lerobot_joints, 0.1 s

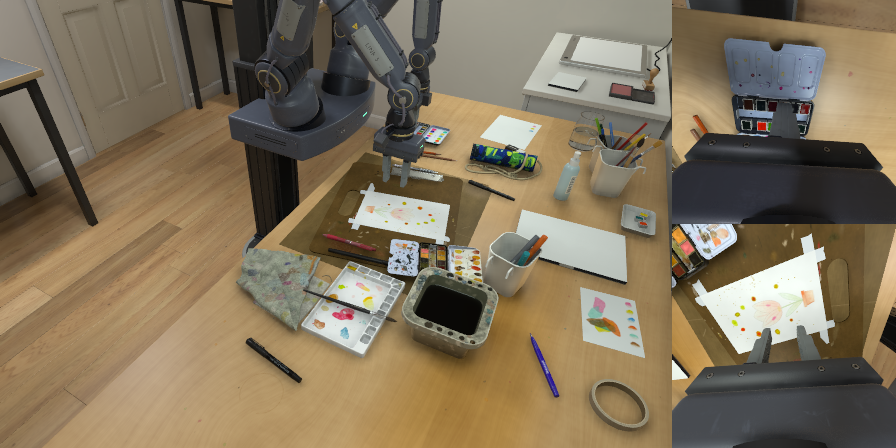R joints 2 31 -4 113 -31 38 -70, 417 -243 839, 0 0 -100, -100 0 0, 36. L joints -22 43 -30 138 -1 3 0, 291 207 765, 0 0 -100, -2 100 0, 0. Torso joints 487. Base. Camera 745 -1110 1438, -39 67 -63, 87 50 1
{"right_j1.pos": 1.7, "right_j2.pos": 30.9, "right_j3.pos": -3.8, "right_j4.pos": 113.3, "right_j5.pos": -30.5, "right_j6.pos": 37.7, "right_j7.pos": -70.1, "right_grip.pos": 33, "left_j1.pos": -21.5, "left_j2.pos": 42.8, "left_j3.pos": -30.2, "left_j4.pos": 137.7, "left_j5.pos": -0.6, "left_j6.pos": 3.2, "left_j7.pos": 0.0, "left_grip.pos": 0, "t1.pos": 487.3, "forward.pos": 0.0, "left.pos": 0.0, "turn_left.pos": 0.0}

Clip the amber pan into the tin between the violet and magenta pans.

{"right_j1.pos": 1.9, "right_j2.pos": 33.0, "right_j3.pos": -4.5, "right_j4.pos": 113.5, "right_j5.pos": -31.4, "right_j6.pos": 35.4, "right_j7.pos": -69.4, "right_grip.pos": 69, "left_j1.pos": -24.2, "left_j2.pos": 39.0, "left_j3.pos": -32.7, "left_j4.pos": 138.3, "left_j5.pos": -1.1, "left_j6.pos": 6.7, "left_j7.pos": -0.1, "left_grip.pos": 36, "t1.pos": 486.8, "forward.pos": 0.0, "left.pos": 0.0, "turn_left.pos": 0.0}
